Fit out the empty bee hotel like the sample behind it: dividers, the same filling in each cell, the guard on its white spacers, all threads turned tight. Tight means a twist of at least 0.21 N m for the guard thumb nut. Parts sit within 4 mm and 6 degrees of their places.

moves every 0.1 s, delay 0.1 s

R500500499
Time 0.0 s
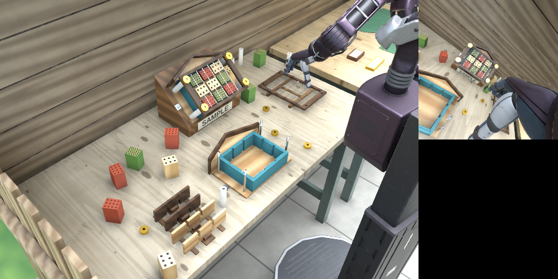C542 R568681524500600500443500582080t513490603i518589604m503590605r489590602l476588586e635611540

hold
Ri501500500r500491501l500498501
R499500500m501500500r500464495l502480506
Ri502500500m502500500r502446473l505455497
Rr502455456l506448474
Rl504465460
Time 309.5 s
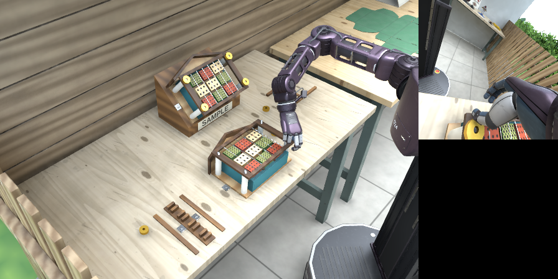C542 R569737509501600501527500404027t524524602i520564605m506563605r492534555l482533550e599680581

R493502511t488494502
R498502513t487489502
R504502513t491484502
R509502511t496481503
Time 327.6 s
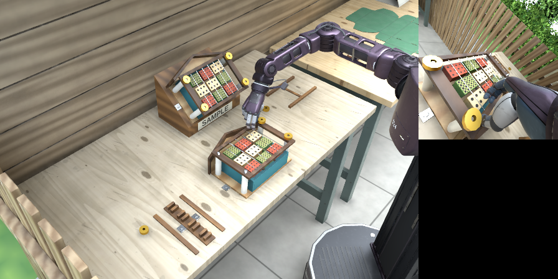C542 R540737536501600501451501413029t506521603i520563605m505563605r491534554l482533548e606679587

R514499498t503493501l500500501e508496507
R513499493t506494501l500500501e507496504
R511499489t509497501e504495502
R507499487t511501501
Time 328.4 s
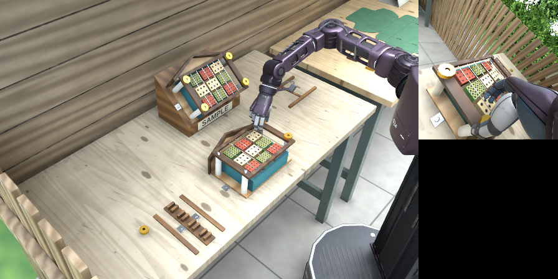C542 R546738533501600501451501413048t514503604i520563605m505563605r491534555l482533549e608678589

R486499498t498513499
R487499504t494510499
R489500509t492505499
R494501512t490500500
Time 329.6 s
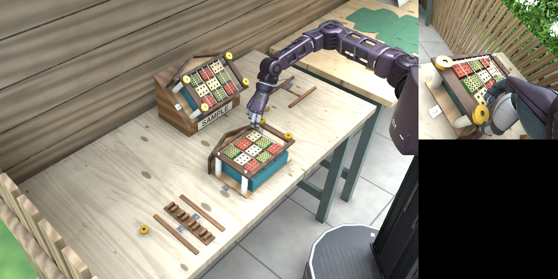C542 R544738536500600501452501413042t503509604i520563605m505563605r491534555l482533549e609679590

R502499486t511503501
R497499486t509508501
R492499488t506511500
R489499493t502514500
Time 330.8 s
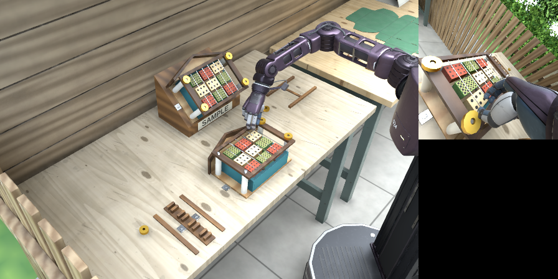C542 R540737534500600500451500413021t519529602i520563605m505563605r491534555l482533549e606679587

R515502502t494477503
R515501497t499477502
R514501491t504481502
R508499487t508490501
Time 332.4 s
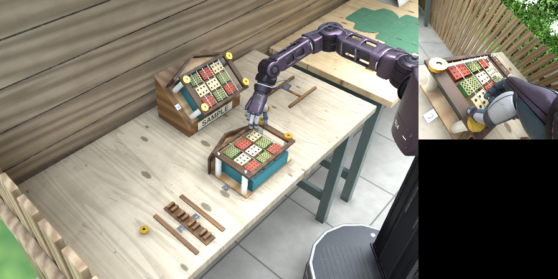C542 R542738535501600500451501413032t536519602i520563605m505563605r491534555l482533549e607680588

R507501506t469497501
R508501499t468491501
R507501493t470487500
R503501488t473484500
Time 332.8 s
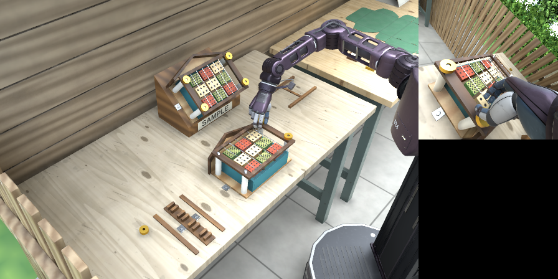C542 R546737536500600500451501413021t523530602i520563605m505563605r491534555l482533549e610679591

R498501486t475483498
R492501486t479484498
R488501489t482487497
R483501495t484492497
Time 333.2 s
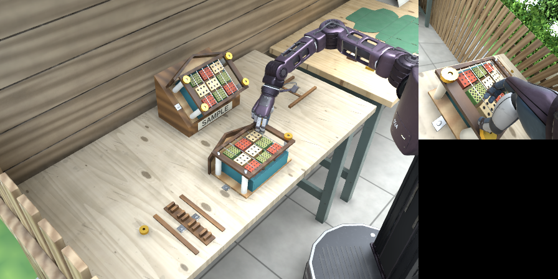C542 R548738530501600501451501413036t509514603i520563605m505563605r491534555l482533549e608678589

R479500502t485498497
R479500510t483502498
R480500516t479507498
R483501522t475508498
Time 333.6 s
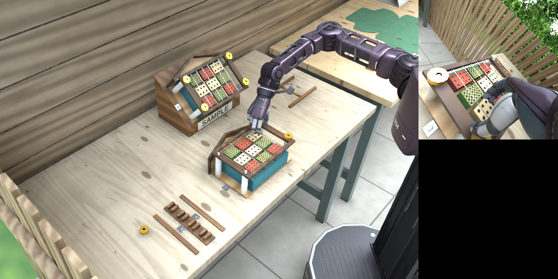C542 R544738529501600500450501413047t520504604i520563605m505563605r491534555l482533549e605679587

R487501527t471508498e504501504
R493502531t467505498e509499508
R500502531t464500498
R506501521t461493499
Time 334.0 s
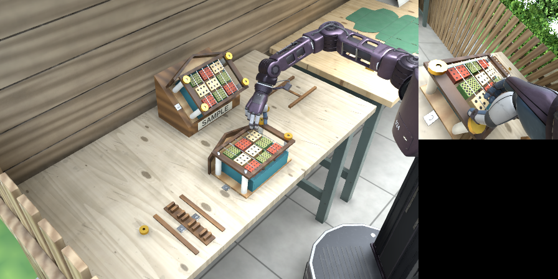C542 R542737534502600500450501414033t532518603i520563605m505563605r491534555l482533549e607679588

R509500511t461486499
R509500497t482498497
Rt509500501
Rt515502502
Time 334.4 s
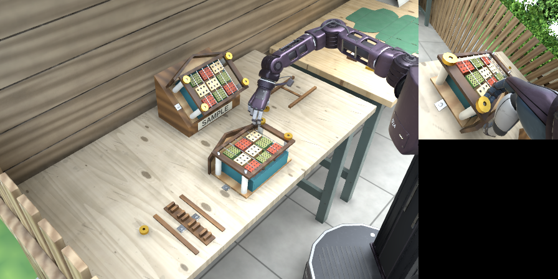C542 R546738541500600500451500413038t495512602i520563605m505563605r491534555l482533549e612679592

Rt515502502
Rt508502501
hold
Rt505505500i497493500m498493500
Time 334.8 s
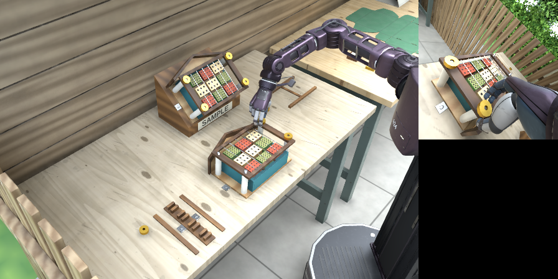C542 R546737540500600501451501413036t511514604i520563605m505563605r491534555l482533549e612679592

Rt504514501i499494501m498493501
Rt504518499i499490499m498489498
Rt502519498i500489498m500489496
Rt502524494i499487497m500488495
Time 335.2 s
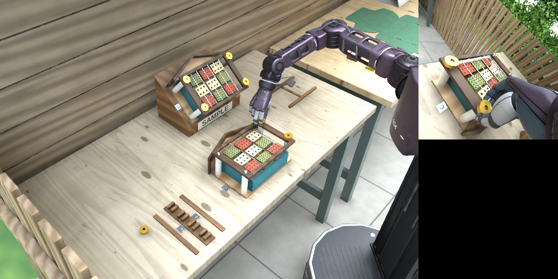C542 R546737540500600501451501413025t515520605i518558605m504558605r491534555l482533549e612679592

Rt502526493i499487496m501488495
Rt501526493m501488495
Rt499527492m501488494
hold
Rt500527491
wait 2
R500500499500512500500
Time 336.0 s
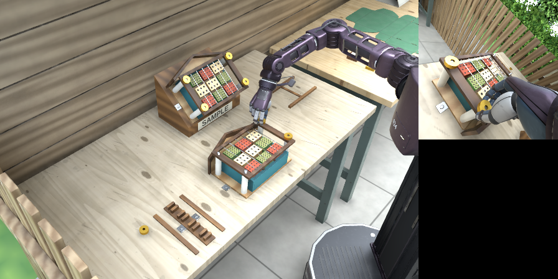C542 R546737540500600501451501413020t516523607i519556605m503555604r491534555l482533549e612679592

R500500499500523500500
R501500499500530501500
R501500499500530501500
R500500499499530501500
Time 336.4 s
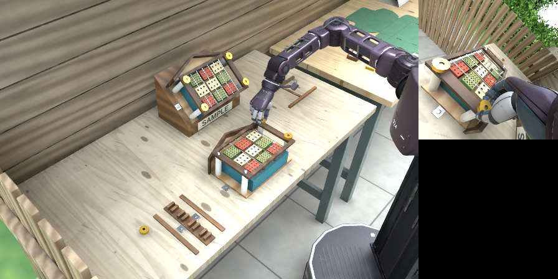C542 R547737540501600501431501427020t516523607i519556605m503555604r491534555l482533549e614677593

R500500499499530500500
R500499499500528501500
R500500499500525501500e497499498
R500500499500524501500
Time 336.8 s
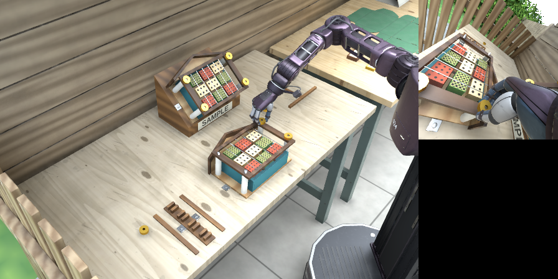C542 R547737540501600501408501460020t515523607i519556605m503556604r491534555l482533549e615676594

R500499499500524500500
R500500499500523500500
R500500499500523501500
R500499499500523501500
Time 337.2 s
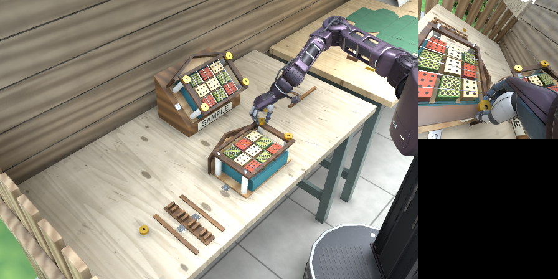C542 R547737540501600501401501487020t515523607i519556605m503556604r491534555l482533549e612677592

R500499499500523500500
R500500499500523500500
R500500500500523501500e485494487
R501500500501523501500e484486486
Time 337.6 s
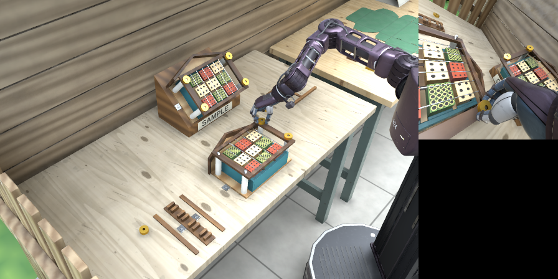C542 R546737539501600500403501522020t514523607i519556605m503556604r491534555l482533549e607677589

R501500500501522500500e482482482
R500500500501523500500e483482482
R501499500500522500500e484484481
R501499500500515500500
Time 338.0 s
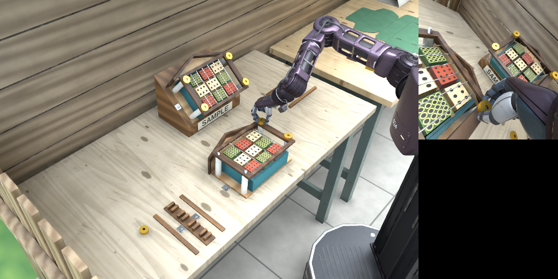C542 R546737539500600500414500551020t513523606i520556605m503556605r491534555l482533549e601671582

hold
hold
hold
Rt504513497i499494498m500493497e500495499
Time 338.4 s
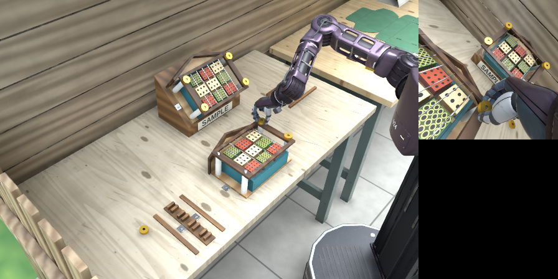C542 R546737539500600500421501562020t512523606i520555605m503557605r491534555l482533549e598669579

R501498500t499500500i499500500m500499500
Rt500498500i500502500m500502500e499493497
R501499500t500496499i500504500m500504500
Rt501488498i500511500m500511500e499492497
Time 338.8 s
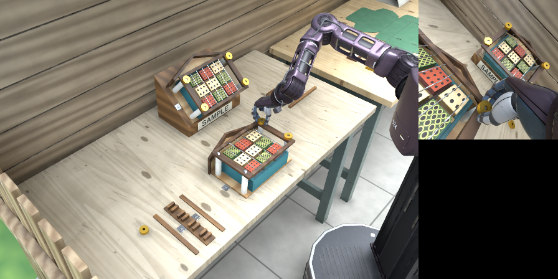C542 R546737539501600500421500562024t512520607i520557605m503558605r491534555l482533549e598667579

R501499499t501487497i500515500m501511500
Rt501492498i500509500m501506500
Rt500499499i500499500m502499500
R501499499t500503500i500496500
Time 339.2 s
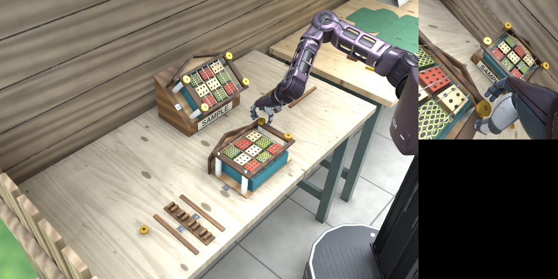C542 R546737540500600500421500562047t513509604i520570605m504568605r491534555l482533549e598665578

hold
Rt500502500
R501499499500499500500t500503500i500498500m500499500
R501499499500497500500t501513498i500493499m500494499r500500499l501500499
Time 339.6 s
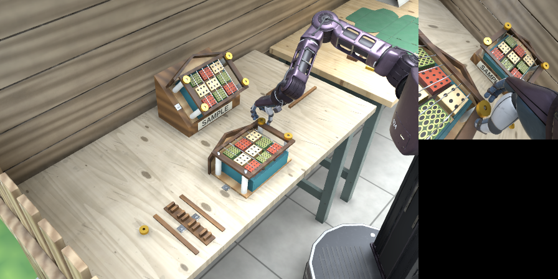C542 R546737540500600500421500561041t513512604i520566605m505565605r491534555l482533549e598665578

R501499499500492501500t500506500i500497500m500497500r500500501l501500501
R501500499501487501500t501516497i499492499m500492498r500500498l500500499
R501500499501483500500t499495501i500502501m500502501r500500501l500500501e509498509
R501500499500482500500t499493501
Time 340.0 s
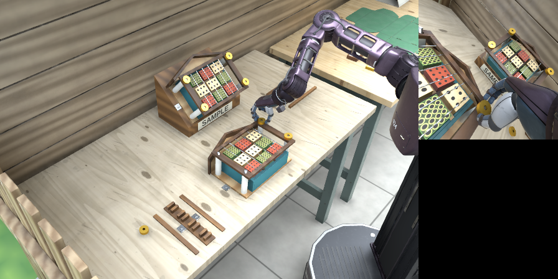C542 R546737539500600501414500551025t514522603i519560605m505559604r492534555l482533549e600665580

R500499500500481500500t498491501
R501500500500480500500t499496501e515508516
R501500499500479500500e515512516
R501500499500480500500t500501500e516514517
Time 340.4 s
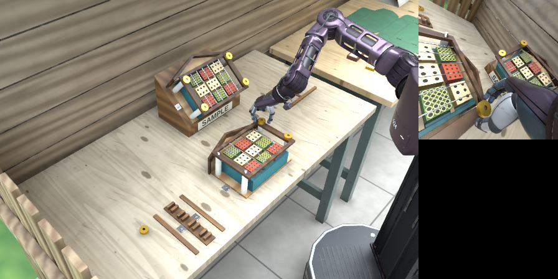C542 R546737540500600501404500527037t512513605i520563606m505563605r492534556l482533550e604666584

R500499499500480500500
R500499499500480500500
R500499499500480501500
R501499499499480501500
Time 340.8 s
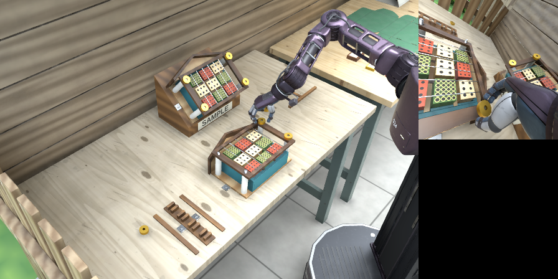C542 R546737540500600501400500502036t512515605i520563606m505563605r492534556l482533550e609669589

R501500499500480500500e510507508
R501500500500480499500
R501500499500480499500
R500499499500480500500
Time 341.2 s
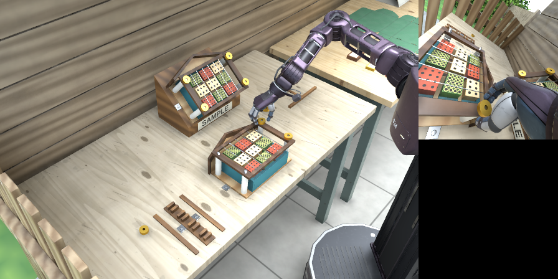C542 R546737540500600501404500472036t512515605i520563606m505563605r492534556l482533550e613671592

R501500499500480500500
R501500499500480500500e504504503
R500499499500479500500
R500500499500479500500
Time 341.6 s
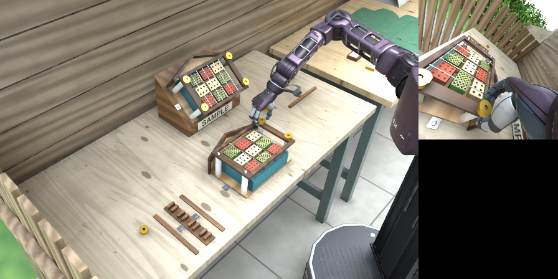C542 R547737539500600500416500446036t512515605i520563606m505563605r492534556l482533550e614671593

R500499499500480501500
R501500499500480501500
R501500499500480500500
R501499499500481500500
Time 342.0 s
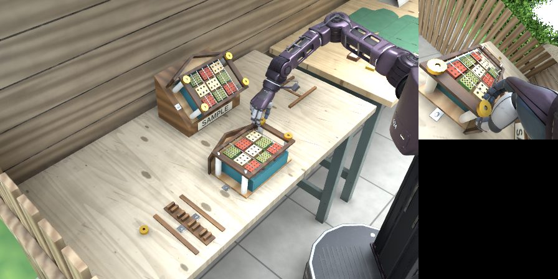C542 R546737540500600500431500428036t512515605i520563606m505563605r492534556l482533550e614673593

R501499499500484500500
R501500499500489500500
R500500499500494500500
R501500499500496500500
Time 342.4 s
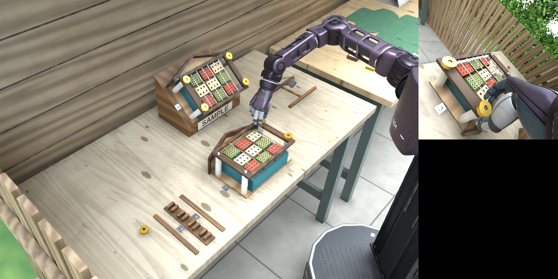C542 R546737540500600500449500414036t512515605i520563606m505563605r492534556l482533550e612675592

hold
hold
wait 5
Rt504512500i498493500m498493500
Rt504518499i499488498m498489497
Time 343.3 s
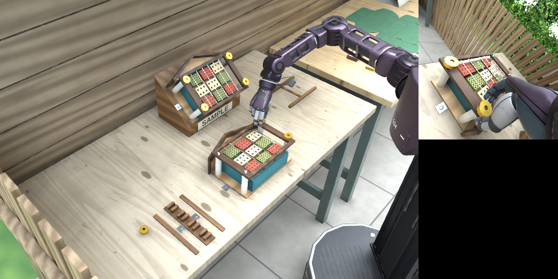C542 R546737540500600500451500413036t512515605i520563606m505563605r492534556l482533550e612676592

Rt504519499i499488498m498488497
Rt503520496i499487496m500489496
Rt503524494i499487496m500488495
Rt502525493
hold
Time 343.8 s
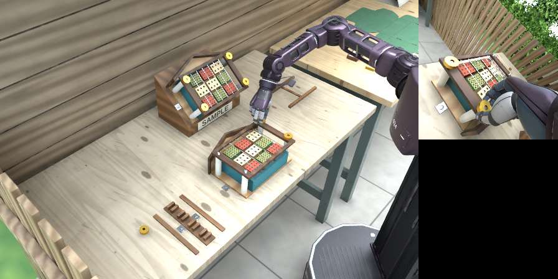C542 R547737540500600500451500413020t516523606i519556605m503555604r492534556l482533550e612676592

Rt500526492
hold
Rt501526492
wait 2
R500500499500512500500
R500500499500523500500
R501500499500530501500e508487504
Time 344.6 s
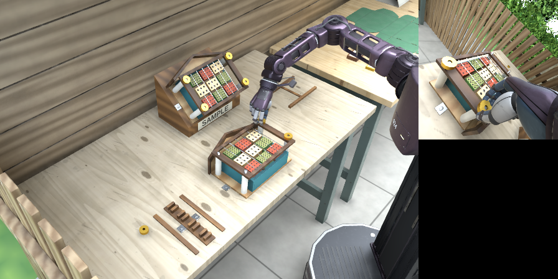C542 R547737540500600500443501418020t514523606i519556605m502556604r492534556l482533550e612675592

R500500499500530501500e506491503
R500500500500530500500
R499500500499531500500
R499500500499529501500
